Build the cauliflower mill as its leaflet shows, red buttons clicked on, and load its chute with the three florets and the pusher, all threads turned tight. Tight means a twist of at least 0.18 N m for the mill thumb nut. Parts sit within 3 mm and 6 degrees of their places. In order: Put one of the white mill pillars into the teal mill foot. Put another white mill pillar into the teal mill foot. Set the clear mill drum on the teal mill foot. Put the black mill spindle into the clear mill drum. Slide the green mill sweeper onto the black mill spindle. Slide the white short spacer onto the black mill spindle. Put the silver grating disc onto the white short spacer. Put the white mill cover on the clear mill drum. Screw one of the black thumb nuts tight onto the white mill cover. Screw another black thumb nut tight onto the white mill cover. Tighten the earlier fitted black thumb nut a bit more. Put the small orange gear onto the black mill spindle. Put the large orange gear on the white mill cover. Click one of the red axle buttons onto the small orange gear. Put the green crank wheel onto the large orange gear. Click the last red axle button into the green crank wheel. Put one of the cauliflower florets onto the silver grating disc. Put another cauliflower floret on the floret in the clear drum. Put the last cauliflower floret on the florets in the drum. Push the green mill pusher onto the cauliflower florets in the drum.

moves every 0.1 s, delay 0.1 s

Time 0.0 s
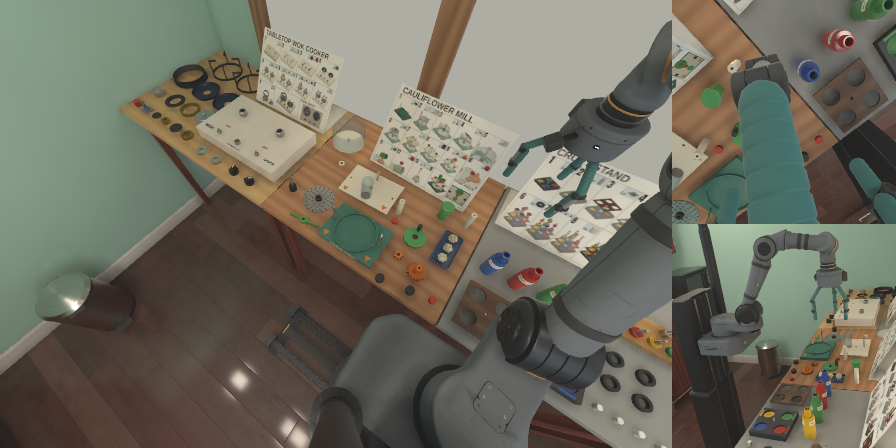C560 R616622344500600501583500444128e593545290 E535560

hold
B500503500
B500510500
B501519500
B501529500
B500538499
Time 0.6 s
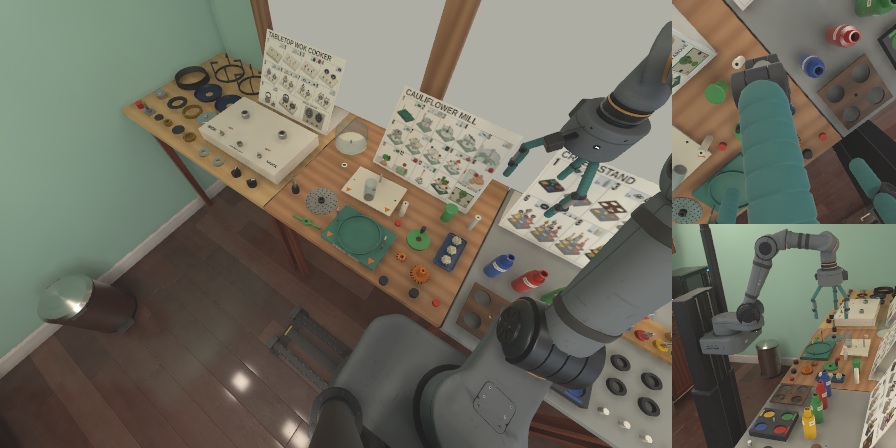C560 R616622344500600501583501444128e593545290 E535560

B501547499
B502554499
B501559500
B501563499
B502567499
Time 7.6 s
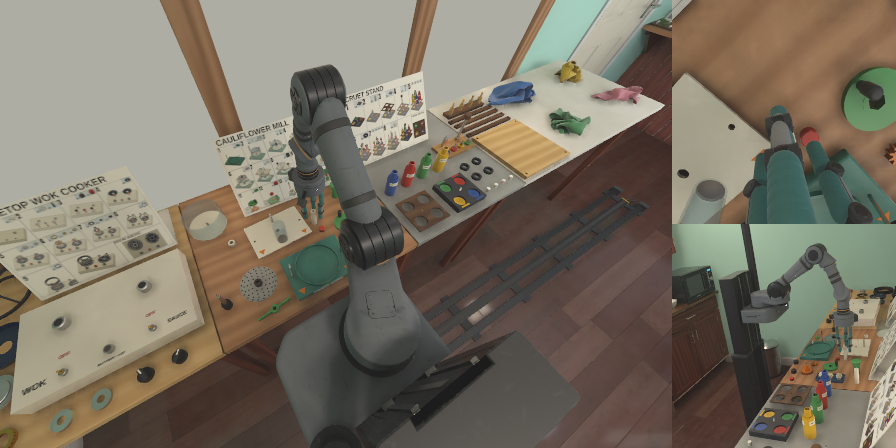C555 R479695397500600500585500553044e492570372 E469555

hold
hold
R500500500500500500464
hold
hold
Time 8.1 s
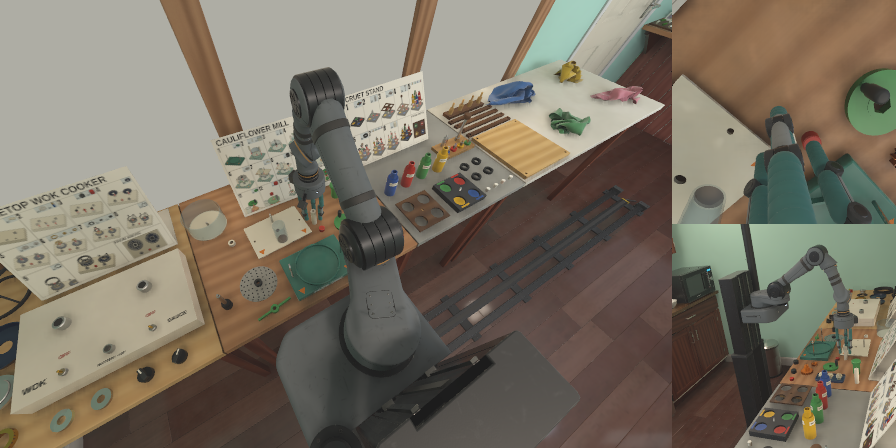C555 R479696398500600500585500553039e492570373 E469555

hold
hold
hold
hold
hold
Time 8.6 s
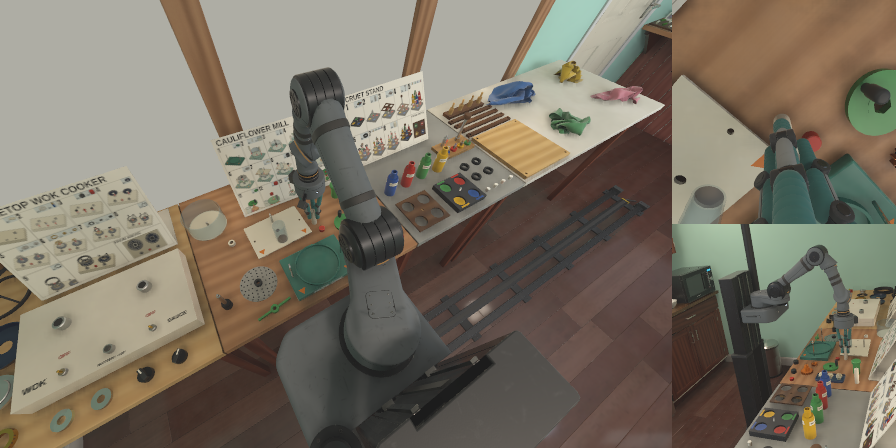C555 R479696398500600500585500553018e492570373 E469555

hold
hold
R500487499
R499474495
R496464485
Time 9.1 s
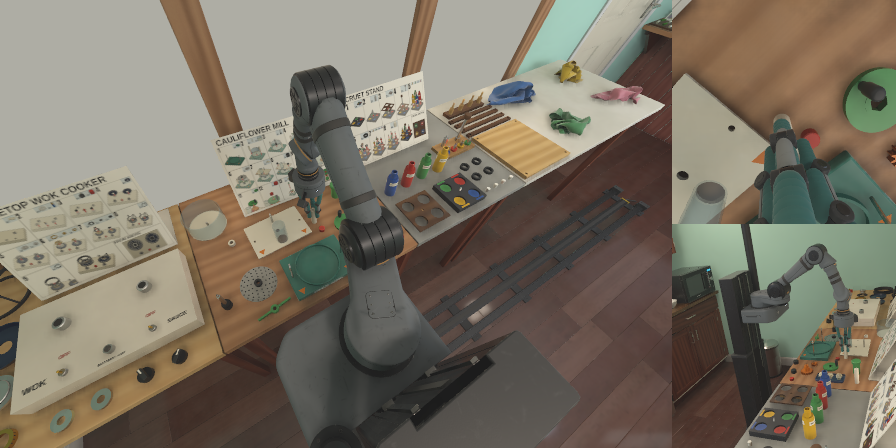C555 R479693397500600501585500553018e492569371 E469555

R494460475
R492460468
R490464463
R490467460
R490469458
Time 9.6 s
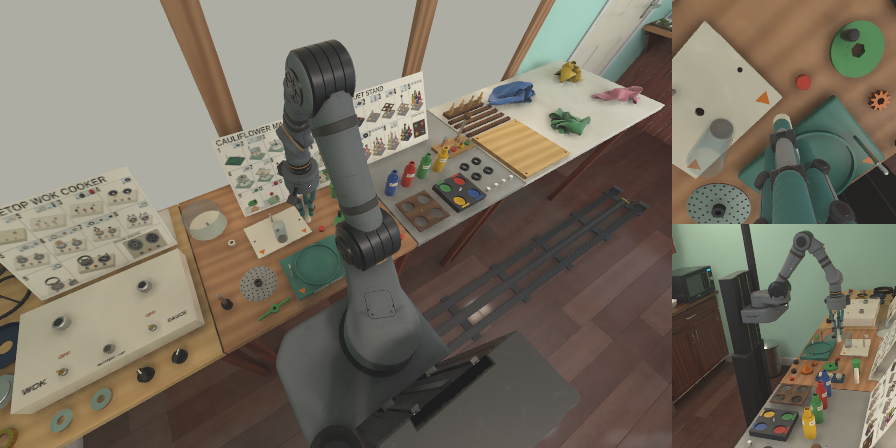C555 R475671380500600501585499553018e495550350 E469555

R489472456
R488474455
R488476454
R488478454
R488482453e513493469
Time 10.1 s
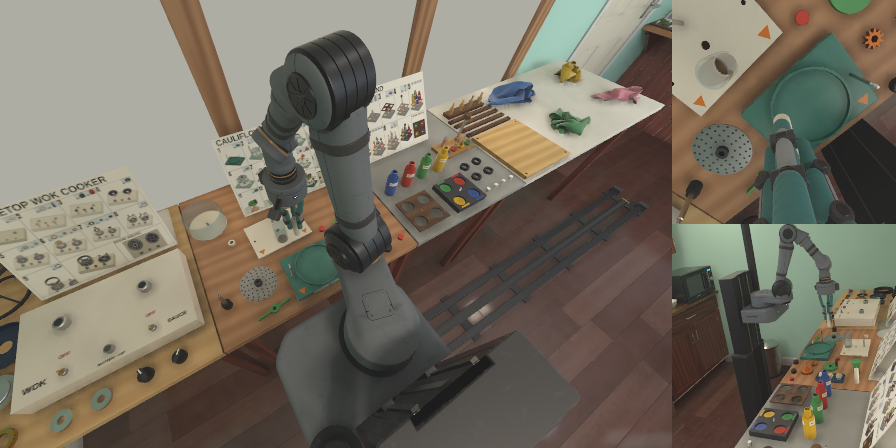C555 R469658359500600501585500553018e499542331 E469555

R489487455e514496478
R491496463e508499489
R493505474e500500498
R496514486e492501506
R498518495e488502510
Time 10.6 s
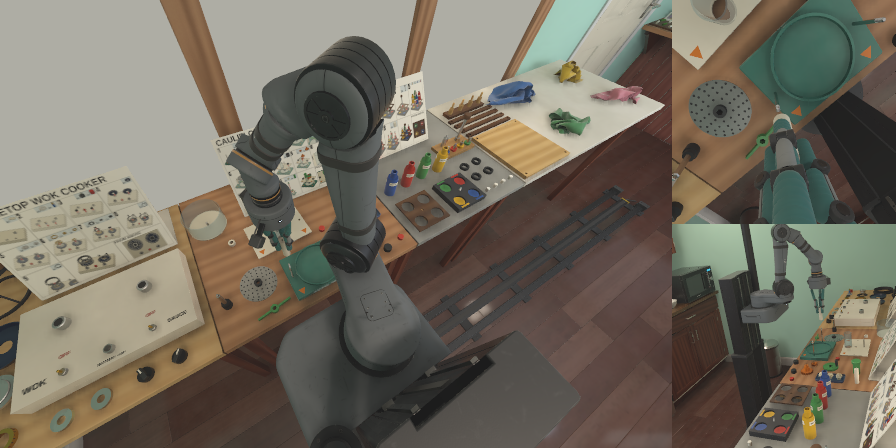C555 R465655340500600501585499553018e503540321 E469555

R500513499e492502508
hold
hold
hold
R500512500
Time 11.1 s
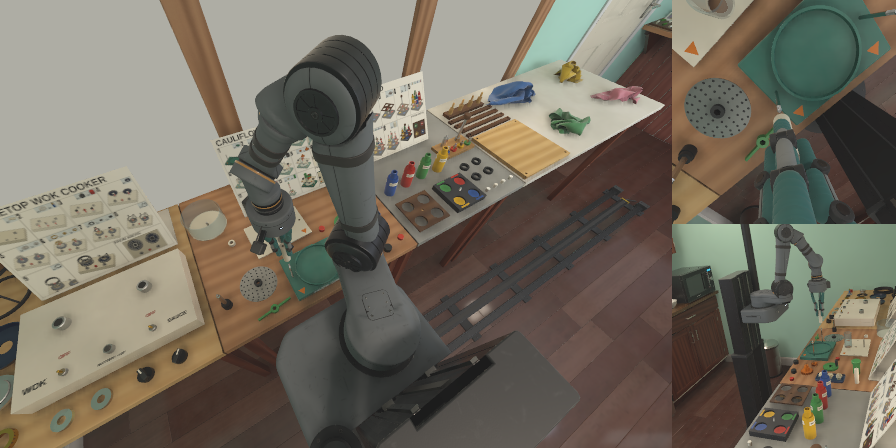C555 R465659339500600500585500553017e500541324 E469555

R500522499501500501500
R500522499
R500515499
R501513499
R501516500e492509509
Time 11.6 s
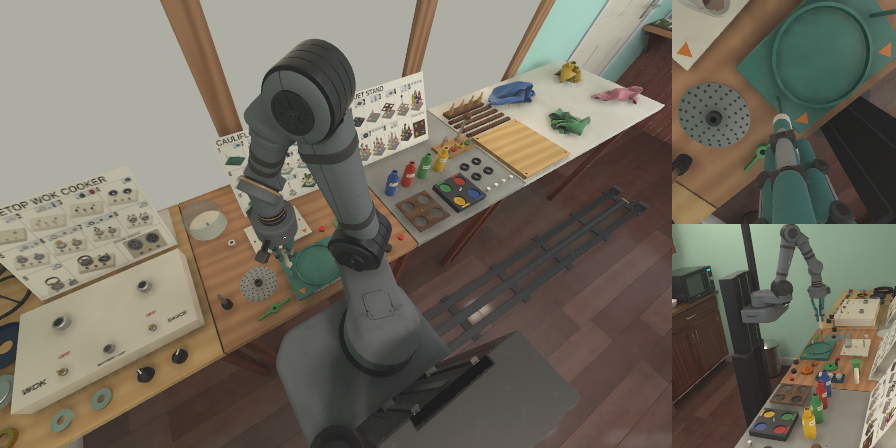C555 R465668339499600501585500553017e493543327 E469555

R500524500e486515511
R500532500e478522512
R500537500e477525511
R500536500e481528509
R500528500e487524506
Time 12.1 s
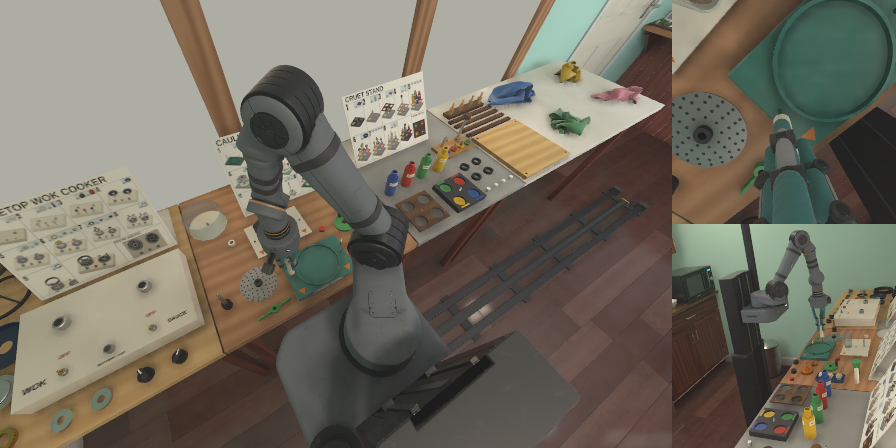C555 R465686339500600501585500552018e482556333 E469555

R500519500e495517503
R500509500e497509502
R500503500e501502500
Re501500500
hold
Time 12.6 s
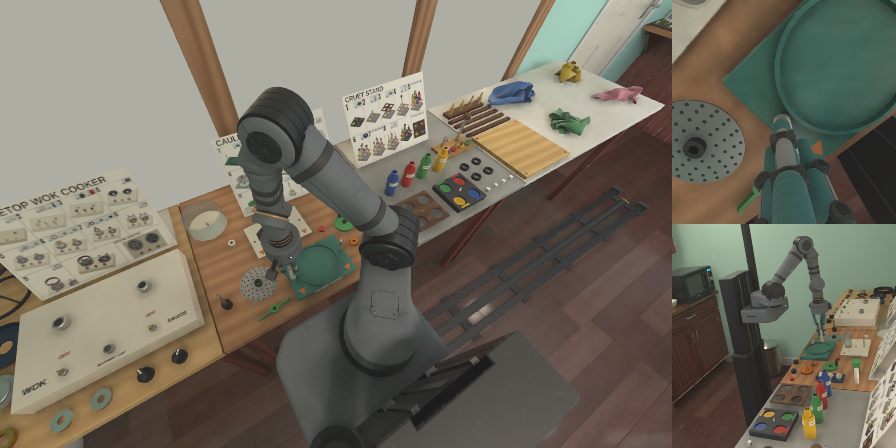C555 R465691339499600501585500552018e479560334 E469555

hold
R500500500500500500516
hold
hold
hold
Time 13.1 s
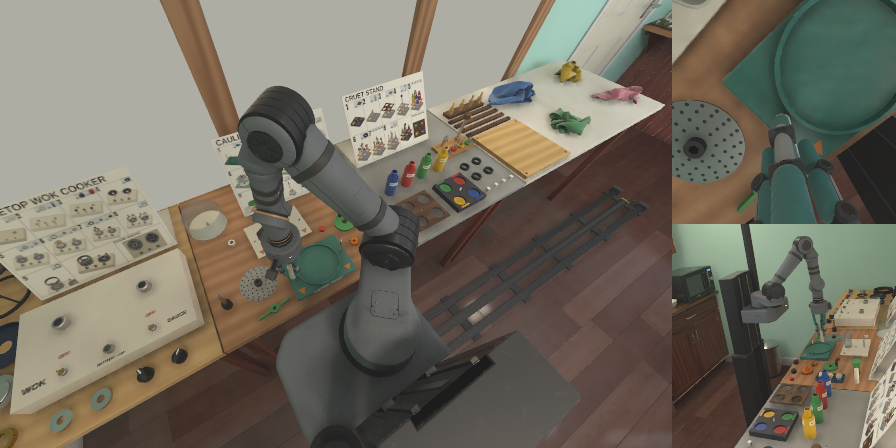C555 R465691339499600501585500552029e480560334 E469555

hold
hold
R500486500e514490496
R500471500e527480492
R501459500
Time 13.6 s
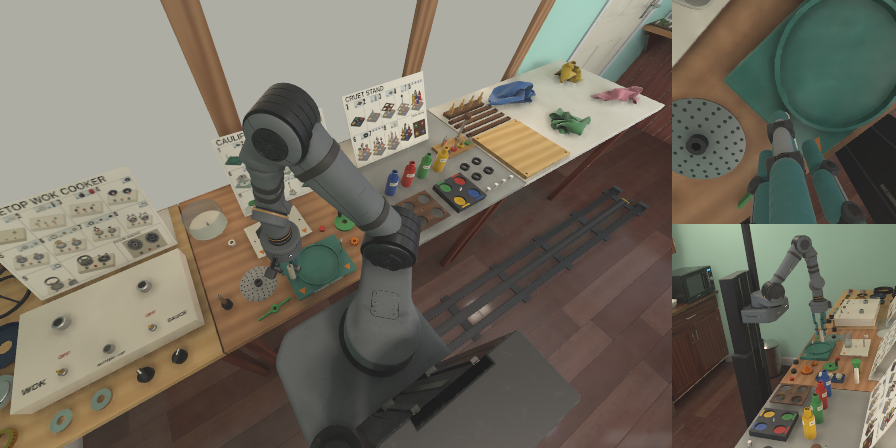C555 R465685339499600501585500553034e486556332 E469555

R501456501
R503462507
R507471516
R514479530
R520483542500500499510
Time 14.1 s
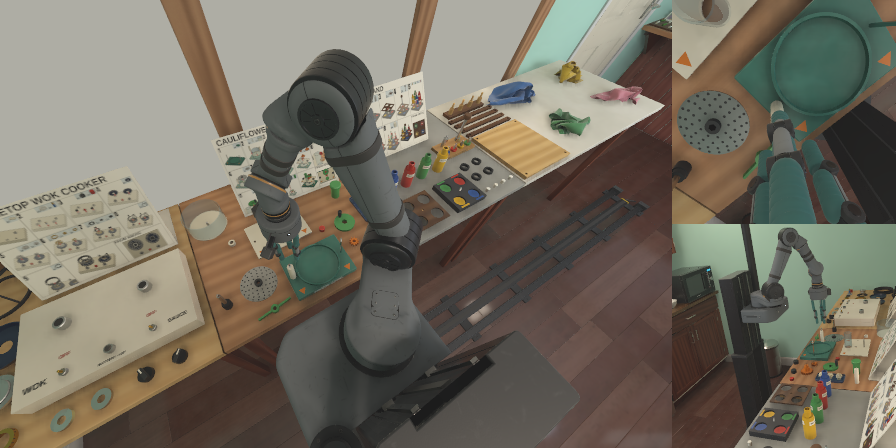C555 R468667346498600501585501553034e502546331 E469555

R524488549
R525492550
R525496550500500500500
R524498550
R524499551
